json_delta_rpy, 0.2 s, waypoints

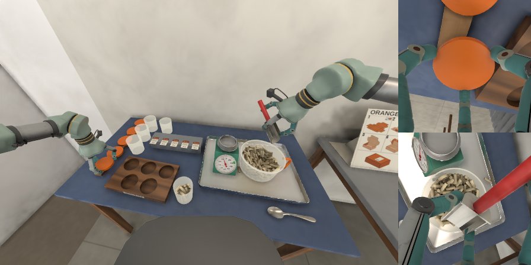R 534 -272 1047, 36 30 -89, 55 -83 -6, 88, tips 0 -11 147, 67 41 145, -54 42 145. L 509 464 838, 0 0 -100, 63 -78 0, 78, tips 0 46 146, 42 -24 146, -41 -24 146. Base. Head 0 40. Camera 111 1 1368, 76 0 -65, 0 -100 0

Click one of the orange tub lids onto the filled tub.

{"right": {"position": {"x": -0.3, "y": -0.3, "z": 0.3}, "grip": 0.52, "thumb": {"thumb_x": 0.0, "thumb_y": 22.3, "thumb_z": -13.7}, "index": {"index_x": -0.7, "index_y": -10.0, "index_z": 1.6}, "middle": {"middle_x": 5.3, "middle_y": -21.0, "middle_z": 1.7}}, "left": {"position": {"x": -23.8, "y": -69.9, "z": 19.7}, "rotation": {"roll": 0.0, "pitch": 0.0, "yaw": 2.0}, "grip": 0.45, "thumb": {"thumb_x": 0.0, "thumb_y": -15.6, "thumb_z": -2.9}, "index": {"index_x": -23.4, "index_y": 12.8, "index_z": -5.8}, "middle": {"middle_x": 23.2, "middle_y": 12.7, "middle_z": -5.8}}, "base": {"forward": 0.0, "left": 0.1, "turn_left": 0.0}, "head": {"pan": 0.1, "tilt": 0.0}}
